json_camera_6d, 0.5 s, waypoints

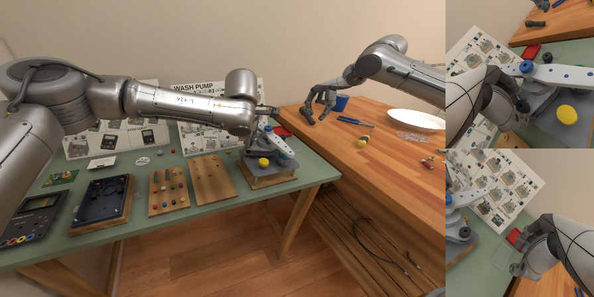R 341 -126 617, 0 81 59, -46 -52 72, 30, tips 15 28 134, 25 74 135, 7 74 136, -11 44 72. L 91 -25 587, -1 81 59, -33 56 -76, 25, tips 15 -29 134, 26 -71 135, 7 -71 135, -11 -44 71. Base. Camera 461, 0 -81 -59
{"right": {"position": [0.341, -0.126, 0.617], "rotation": [-0.886, 0.270, -0.376, -0.463, -0.522, 0.716], "gripper": 0.030, "thumb": [0.015, 0.028, 0.134], "index": [0.025, 0.074, 0.135], "middle": [0.007, 0.074, 0.136], "ring": [-0.011, 0.044, 0.072]}, "left": {"position": [0.091, -0.025, 0.587], "rotation": [0.944, 0.202, -0.262, -0.331, 0.557, -0.762], "gripper": 0.025, "thumb": [0.015, -0.029, 0.134], "index": [0.026, -0.071, 0.135], "middle": [0.007, -0.071, 0.135], "ring": [-0.011, -0.044, 0.071]}, "base": [0.000, 0.000, 0.000]}

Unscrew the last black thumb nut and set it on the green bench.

{"right": {"position": [0.343, -0.125, 0.617], "rotation": [-0.887, 0.269, -0.377, -0.463, -0.523, 0.716], "gripper": 0.029, "thumb": [0.015, 0.028, 0.135], "index": [0.025, 0.073, 0.135], "middle": [0.007, 0.074, 0.135], "ring": [-0.011, 0.044, 0.072]}, "left": {"position": [0.093, -0.026, 0.586], "rotation": [0.938, 0.207, -0.279, -0.348, 0.557, -0.754], "gripper": 0.003, "thumb": [0.016, -0.034, 0.134], "index": [0.026, -0.066, 0.136], "middle": [0.007, -0.067, 0.136], "ring": [-0.011, -0.044, 0.072]}, "base": [0.000, 0.000, 0.000]}
